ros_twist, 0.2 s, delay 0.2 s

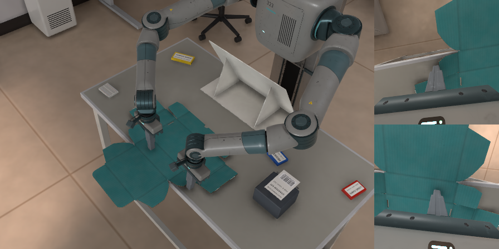R 714 -101 15, 1 4 -100, -3 -100 -4, 0. L 719 151 18, 1 -8 -100, -2 -100 8, 0. Base. Camera 1270 760 1285, -44 -50 -75, -76 65 1

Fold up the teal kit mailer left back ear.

right_twist: {linear: {x: 0.000, y: 0.000, z: 0.000}, angular: {x: 0.00, y: 0.00, z: 0.00}}
right_gripper: {position: 0.000}
left_twist: {linear: {x: -0.002, y: -0.119, z: 0.077}, angular: {x: -0.15, y: -0.03, z: 0.02}}
left_gripper: {position: 0.000}
cmd_vel: {linear: {x: 0.000, y: 0.000}, angular: {z: 0.00}}
